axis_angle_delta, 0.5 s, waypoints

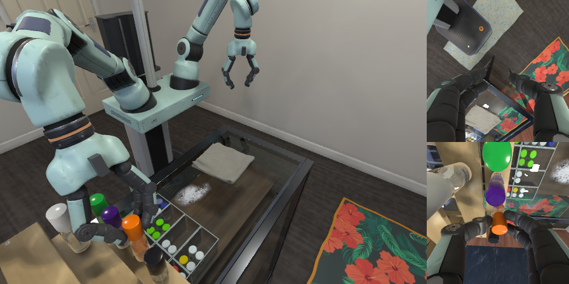R 714 -624 1124, 38 0 -93, 0 100 0, 21, tips 0 -21 176, 15 20 178, -15 24 177. L 498 64 1111, 0 0 -100, 71 71 0, 46, tips 0 35 177, 15 -34 178, -15 -33 178. Camera 973 -700 1487, -50 61 -61, 78 63 -1

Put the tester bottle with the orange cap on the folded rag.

right position: -0.7 11.6 1.2; rotation: -0.63 0.74 -0.22 0.1; gripper: 0.6; thumb: 0.0 1.3 -0.5; index: 0.0 -1.1 -0.4; middle: 0.0 -1.1 -0.3
left position: 0.0 0.1 0.0; gripper: 4.6; thumb: 0.0 0.0 0.0; index: 0.0 0.0 0.0; middle: 0.0 0.0 0.0
